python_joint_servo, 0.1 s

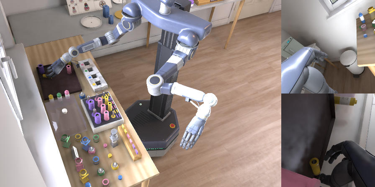R joints 88 39 -76 67 62 -20 -93, 529 -579 51, 44 -69 -58, 84 54 0, 33, tips 15 23 125, 24 71 125, 6 71 125, -10 40 66, -21 39 60. L joints 6 78 84 96 -29 -98 -88, 455 510 242, 20 2 -98, -97 -10 -20, 96, tips 15 12 123, 21 -106 124, 4 -106 125, -13 -107 122, -28 -104 102. Torso joints 589. Base. Camera 1264 762 1442, -55 -39 -74, -64 77 7
right.servo_j([1.542, 0.689, -1.324, 1.174, 1.080, -0.352, -1.625])
right.gripper.move(0.033)
right.move_thumb(0.015, 0.023, 0.125)
right.move_index(0.024, 0.071, 0.125)
right.move_middle(0.006, 0.071, 0.125)
right.move_ring(-0.010, 0.040, 0.066)
right.move_little(-0.021, 0.039, 0.060)
left.servo_j([0.107, 1.354, 1.469, 1.672, -0.505, -1.713, -1.534])
left.gripper.move(0.096)
left.move_thumb(0.015, 0.012, 0.123)
left.move_index(0.021, -0.106, 0.124)
left.move_middle(0.004, -0.106, 0.125)
left.move_ring(-0.013, -0.107, 0.122)
left.move_little(-0.028, -0.104, 0.102)
torso.move(0.589)
base.move(0.000, 0.000, 0.000)

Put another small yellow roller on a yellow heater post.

right.servo_j([1.525, 0.687, -1.364, 1.097, 1.226, -0.279, -1.760])
right.gripper.move(0.034)
right.move_thumb(0.015, 0.022, 0.125)
